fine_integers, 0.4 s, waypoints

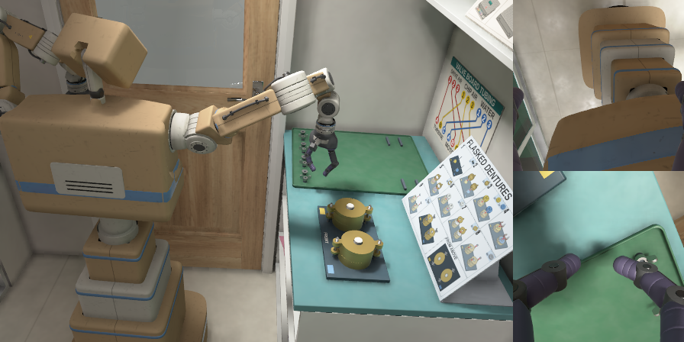R 163 -639 102, -1 -1 -100, 51 86 -1, 27, tips 0 -24 146, 0 20 146. L 185 129 172, 0 0 -100, 0 -100 0, 126, tips 0 75 146, 0 -74 147. Base. Camera -1010 -487 895, 82 4 -57, 7 -100 4
16349,-63876,10195,-8333,-30249,104,2749,0,-2366,14592,0,2043,14606,18498,12925,17165,-31390,2,12,12610,0,7457,14601,0,-7408,14653,0,0,0

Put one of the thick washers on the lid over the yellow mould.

27521,-60367,6668,-8094,-30346,-4,3184,0,-2433,14661,0,2417,14696,18542,12922,17159,-31390,2,35,12610,0,7458,14600,0,-7410,14652,2,-4,-3
